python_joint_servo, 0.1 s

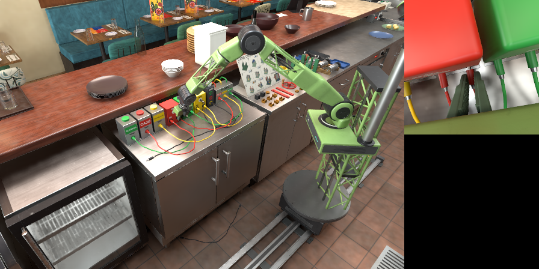R joints -4 50 89 -35 31 79, 1020 1 904, 27 -28 -92, -72 -70 0, 12. Torso joints 656. Base. Camera 761 1442 1913, 6 -79 -61, -100 -7 -1
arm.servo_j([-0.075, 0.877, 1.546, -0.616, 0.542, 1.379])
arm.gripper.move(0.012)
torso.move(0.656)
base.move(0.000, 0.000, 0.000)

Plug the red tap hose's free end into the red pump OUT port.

arm.servo_j([-0.064, 0.884, 1.533, -0.638, 0.532, 1.386])
arm.gripper.move(0.000)
base.move(0.000, 0.000, 0.001)
